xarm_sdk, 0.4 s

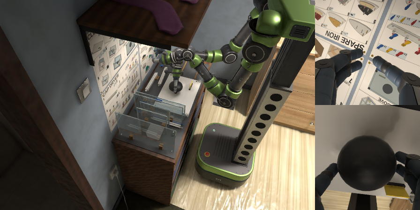R 502 54 902, 1 1 -100, 25 -97 0, 92, tips 0 -56 145, 12 52 147, -12 53 146. L 626 132 1197, 85 -43 -31, 35 89 -29, 16, tips 0 17 146, 12 -16 147, -12 -16 147. Base. Camera 185 1222 2105, 23 -60 -76, -93 -36 0
right.set_servo_cartesian([501.5, 54.5, 901.6, -179.8, -0.4, 14.7])
right.set_gripper_position(620)
right.move_thumb(0.0, -56.5, 145.1)
right.move_index(11.5, 52.3, 146.7)
right.move_middle(-11.5, 52.9, 146.3)
left.set_servo_cartesian([626.3, 132.2, 1197.1, -136.2, 65.0, -160.3])
left.set_gripper_position(109)
left.move_thumb(0.0, 17.5, 145.9)
left.move_index(11.5, -15.7, 146.6)
left.move_middle(-11.5, -15.8, 146.7)
base.move(0.0, 0.0, 0.0)

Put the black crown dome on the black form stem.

right.set_servo_cartesian([501.7, 54.6, 892.4, -179.8, -0.4, 14.7])
right.set_gripper_position(519)
right.move_thumb(0.0, -42.6, 145.9)
right.move_index(11.5, 41.3, 146.8)
right.move_middle(-11.5, 40.8, 146.7)
left.set_gripper_position(108)
left.move_thumb(0.0, 17.4, 145.9)
left.move_index(11.5, -15.8, 146.6)
left.move_middle(-11.5, -15.9, 146.6)
base.move(0.1, -0.1, 0.0)
